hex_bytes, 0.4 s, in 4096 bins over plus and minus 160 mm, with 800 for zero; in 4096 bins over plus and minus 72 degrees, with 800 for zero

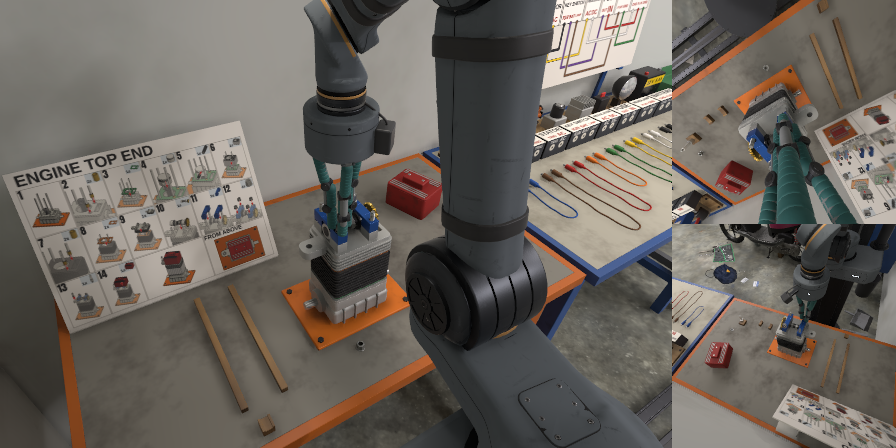R 16 444 528, 2 100 0, -74 1 -68, 11. Base. Camera 684, 1 65 76, 100 -2 0

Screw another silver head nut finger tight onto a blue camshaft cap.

8008008007FB802807D2B800800800
